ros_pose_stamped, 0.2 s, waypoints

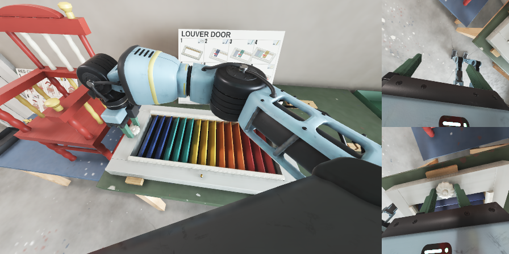R 535 100 900, -1 0 -100, 92 -40 0, 43. L 341 351 1029, 0 0 -100, 0 -100 0, 110. Base. Camera 202 -21 1261, 61 -18 -77, -28 -96 0
right_pose: {position: {x: 0.5352, y: 0.1003, z: 0.9005}, orientation: {x: 0.837, y: 0.547, z: -0.003, w: 0.000}}
right_gripper: {position: 0.0435}
left_pose: {position: {x: 0.3409, y: 0.3513, z: 1.0289}, orientation: {x: 1.000, y: 0.001, z: 0.000, w: 0.000}}
left_gripper: {position: 0.1100}
base: {forward: 0.0000, left: 0.0000, turn_left: 0.000}

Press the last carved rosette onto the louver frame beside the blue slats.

right_pose: {position: {x: 0.5361, y: 0.1001, z: 0.8998}, orientation: {x: 0.837, y: 0.546, z: -0.003, w: 0.000}}
right_gripper: {position: 0.0523}
left_pose: {position: {x: 0.3411, y: 0.3514, z: 1.0287}, orientation: {x: 1.000, y: 0.001, z: 0.000, w: 0.000}}
base: {forward: 0.0001, left: -0.0001, turn_left: 0.000}
